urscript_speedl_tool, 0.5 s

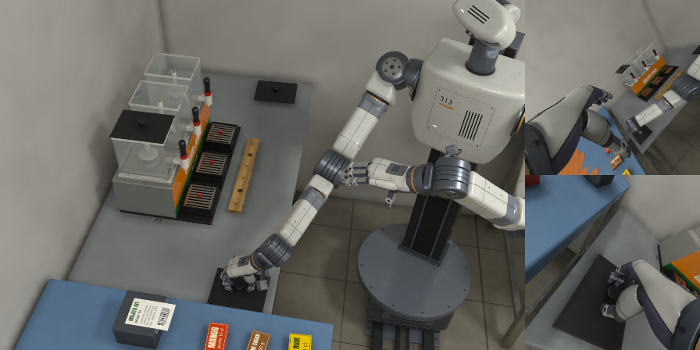R -60 1498 946, 0 100 0, -98 0 20, 40, tips 15 19 125, 24 74 126, 6 74 125, -10 40 66, -22 39 59. L 252 1002 898, -31 93 19, 80 36 -48, 96, tips 15 12 123, 21 -106 124, 4 -106 125, -13 -107 122, -28 -104 102. Base. Camera 1527, 0 73 68, 100 -1 0

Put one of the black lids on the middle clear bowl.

speedl(in_tool([0.000, 0.000, 0.000, 0.00, 0.00, 0.00]), a=5) # right
rq_move(195) # right
set_thumb([0.000, 0.019, 0.000]) # right
set_index([-0.001, -0.022, 0.000]) # right
set_middle([0.000, -0.018, 0.000]) # right
set_ring([0.000, 0.000, 0.000]) # right
set_little([0.000, 0.000, 0.000]) # right
speedl(in_tool([0.000, 0.000, 0.000, 0.00, 0.00, 0.00]), a=5) # left
rq_move(0) # left
set_thumb([0.000, 0.000, 0.000]) # left
set_index([0.000, 0.000, 0.000]) # left
set_middle([0.000, 0.000, 0.000]) # left
set_ring([0.000, 0.000, 0.000]) # left
set_little([0.000, 0.000, 0.000]) # left
set_base([0.000, 0.000, 0.000])
